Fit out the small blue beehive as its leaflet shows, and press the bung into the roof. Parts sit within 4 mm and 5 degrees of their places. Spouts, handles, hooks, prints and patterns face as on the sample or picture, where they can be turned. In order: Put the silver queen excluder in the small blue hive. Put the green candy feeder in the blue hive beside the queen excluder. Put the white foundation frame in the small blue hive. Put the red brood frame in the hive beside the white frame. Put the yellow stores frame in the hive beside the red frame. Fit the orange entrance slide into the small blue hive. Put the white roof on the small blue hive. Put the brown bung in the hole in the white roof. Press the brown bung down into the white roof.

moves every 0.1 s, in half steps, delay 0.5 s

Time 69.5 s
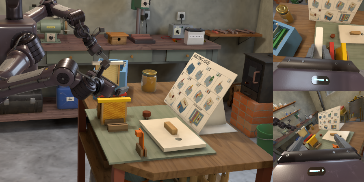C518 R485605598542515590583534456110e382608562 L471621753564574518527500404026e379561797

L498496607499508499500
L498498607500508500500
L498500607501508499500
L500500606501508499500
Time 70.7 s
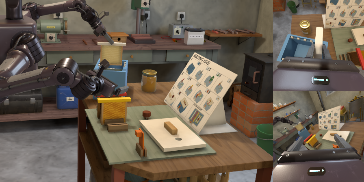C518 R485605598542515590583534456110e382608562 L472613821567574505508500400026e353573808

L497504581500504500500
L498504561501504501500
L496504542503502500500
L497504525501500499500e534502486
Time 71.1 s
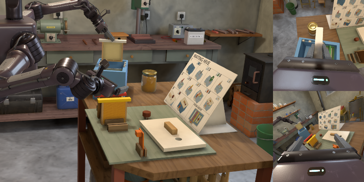C518 R485605599542515590583534455110e382608562 L473613845567574500501499400026e361571806

L495506515e524502488
L496504510e520504492
L496506504e513506493
Le509506497
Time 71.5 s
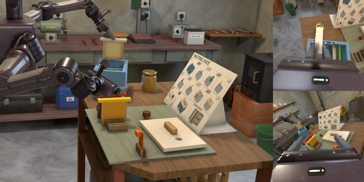C518 R485605599542515590583534455110e382608562 L473615859567574498498500400026e376569801

L496502499
hold
L496500499500502500500
hold
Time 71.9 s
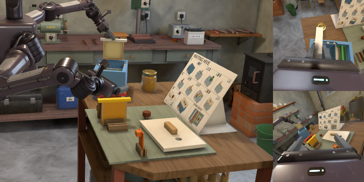C518 R485605599542515590583534456110e382608562 L473616861567574498498500400026e379570800

hold
hold
hold
hold
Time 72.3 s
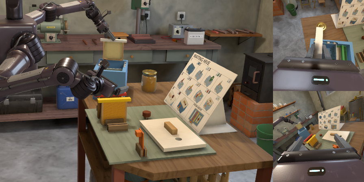C518 R485605599542515590583534456110e382608562 L473616861567574498497500400026e379570800

L497498494
hold
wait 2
L494506497
L496514496
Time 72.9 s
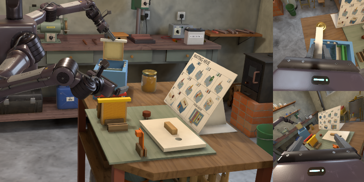C518 R485605599542515590583534456110e382608562 L473617861567574498497500400026e379570800

L494524497
L496534499
L497550497
L496566499
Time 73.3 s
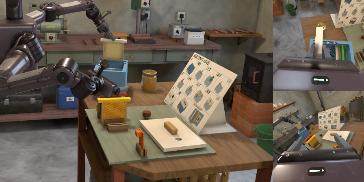C518 R485605599542515590583534456110e382608562 L473617861567574498497500400026e378571801

L497572500500500500500
L497576500
L497574497
L496568499
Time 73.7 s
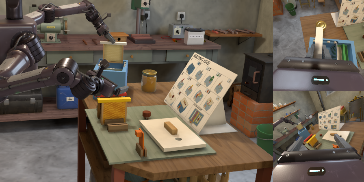C518 R485605599542515590583534456110e382608562 L473623860567574498497500400026e376575803

L496550499
L496536499
L496526499
L497522497
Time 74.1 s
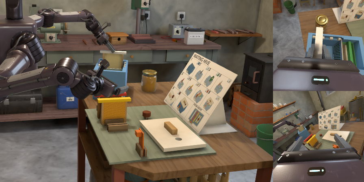C518 R485605599542515590583534456110e382608562 L473640860567575498497500400026e375583804

L499520499
L499518499500500500510
L499508499500500500505
hold
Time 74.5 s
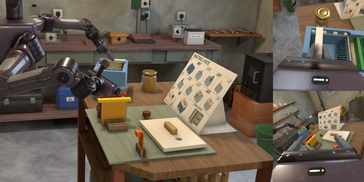C518 R485605599542515590583534456110e382608562 L472651861567575498497500400026e375587804

hold
hold
hold
L496498499
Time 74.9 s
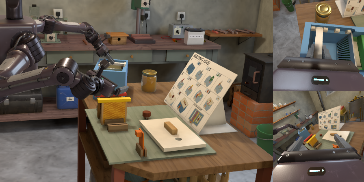C518 R485605599542515590583534456110e382608562 L473655861567574498497500400026e376589803

hold
hold
hold
L493488498
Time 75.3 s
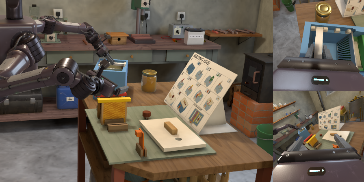C518 R485605599542515590583534456110e382608562 L473655861567575498497500400031e376589803

L487474498
L480454497
L478444491500498500520
L479452473
L483468447500498500500
L489484422500496500500
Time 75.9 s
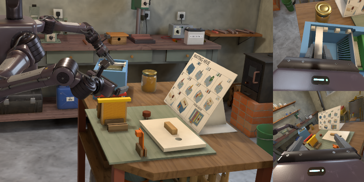C518 R485605599542515590583534456110e382608562 L472654861566575498497500400031e374588804

L492496402500494500500
L492500391499494499500e442504503
L492500388499494499500e452500502
L492500388500494500500e469500499
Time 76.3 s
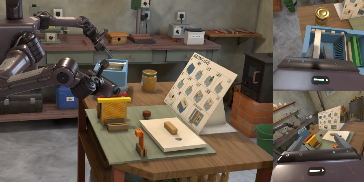C518 R485605599542515590583534456110e382608562 L468644856567575499498500400031e362583808

L493502390500494500500
L493502390500494500500
L492502388499494501500
L492500388497494500500
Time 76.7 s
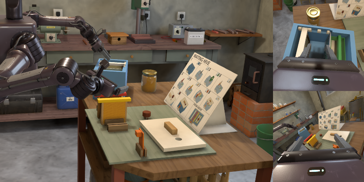C518 R485605599542515590583534456110e382608562 L467643838567574502503500400051e350584809

L492502391499494499500
L492502391500494500500
L492500391500492500500e548488501
L493500392500492500500
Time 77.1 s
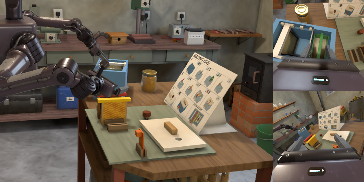C518 R485605598542515590583534456110e382608562 L465643811566574506509501400051e344585809

L493500392500494500500
L492502391500494500500
L491502392500492500500
L491502392499492501500e611484465
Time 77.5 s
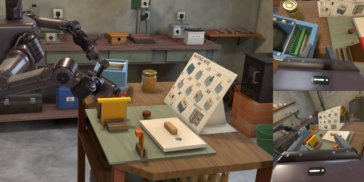C518 R485605598542515590583534456110e382608562 L464644787566574510514500401051e350584809

L492500391499494501500e618472450
L495502394500494500500e620452431
L496508398500492500500e619438410
L504514410500492500500e602438401
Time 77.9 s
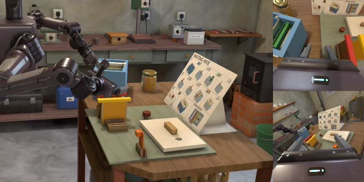C518 R485605598542515590583534456110e382608562 L463644762566574513519501402051e368582806

L510522424500494500500e579448404
L512524449499496499500e552462422
L513524473e529476450
L513518490499498501500e516488471
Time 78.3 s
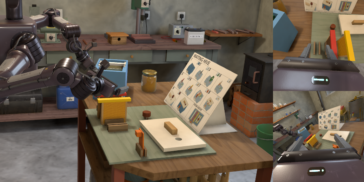C518 R485605598542515590583534455110e382608562 L462645741565574516523500403051e388576796

L509512497e509492483
L504508501e506498489
L503506500
hold
